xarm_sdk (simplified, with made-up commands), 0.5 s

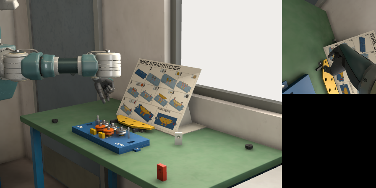R 550 -117 111, 7 -25 -97, 91 41 -4, 19, tips 15 23 124, 15 71 125, 6 44 74, -10 40 66, -22 39 59. Base. Camera -767 -1571 602, 71 66 -23, 68 -74 -2
arm.set_servo_cartesian([550.0, -116.5, 111.1, -177.6, 15.0, 115.1])
arm.set_gripper_position(172)
arm.move_thumb(15.3, 22.9, 123.8)
arm.move_index(15.2, 70.9, 125.2)
arm.move_middle(6.4, 43.7, 74.0)
arm.move_ring(-10.2, 40.3, 65.6)
arm.move_little(-21.6, 39.4, 59.4)
base.move(0.0, 0.0, 0.0)

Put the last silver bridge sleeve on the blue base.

arm.set_servo_cartesian([656.1, -51.7, 97.4, -178.4, 28.6, 109.6])
arm.set_gripper_position(169)
arm.move_thumb(15.4, 22.7, 123.8)
arm.move_index(15.1, 70.6, 125.2)
arm.move_middle(6.3, 43.9, 73.7)
arm.move_ring(-10.2, 40.3, 65.7)
arm.move_little(-20.8, 39.5, 59.6)
